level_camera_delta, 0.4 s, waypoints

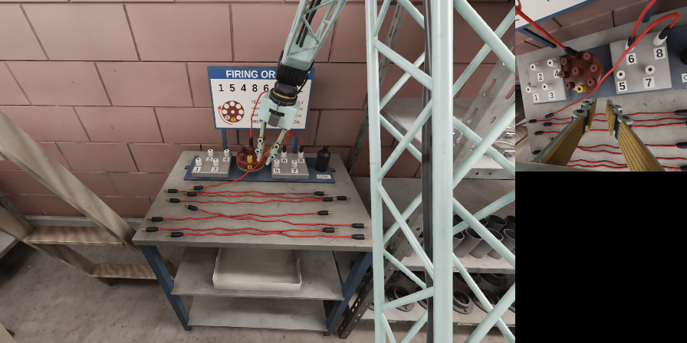R 29 475 733, -22 97 8, 92 23 -31, 25. Base. Head -12 37. Camera 612, 0 60 80, 100 0 0

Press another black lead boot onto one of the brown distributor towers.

R386524492465544514500 B500500500 E500500
